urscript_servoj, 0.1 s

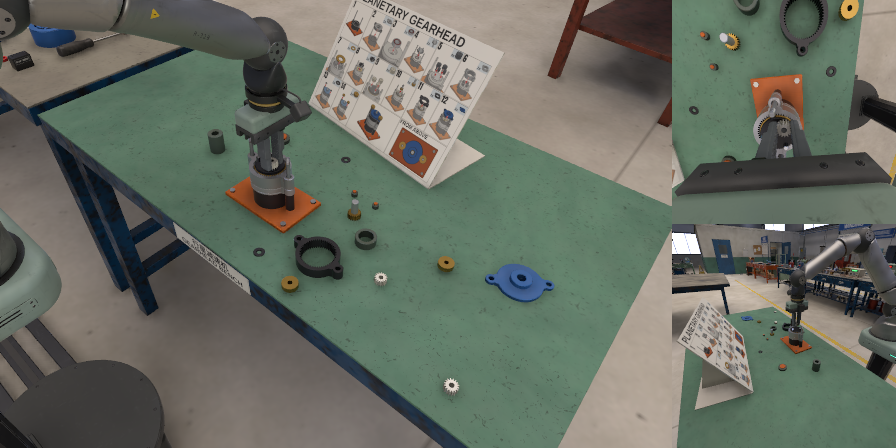R joints 60 35 45 97 -28 60 -96, 507 -248 941, 0 0 -100, -100 1 0, 18. Torso joints 470. Base. Camera 13 -798 1509, 55 44 -71, 64 -77 3
servoj([1.0512, 0.6110, 0.7825, 1.6879, -0.4857, 1.0483, -1.6702])
rq_move(213)
set_torso([0.470])
set_base([0.000, 0.000, 0.0000])

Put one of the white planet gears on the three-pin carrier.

servoj([1.0465, 0.6201, 0.7760, 1.6909, -0.4928, 1.0367, -1.6661])
rq_move(239)
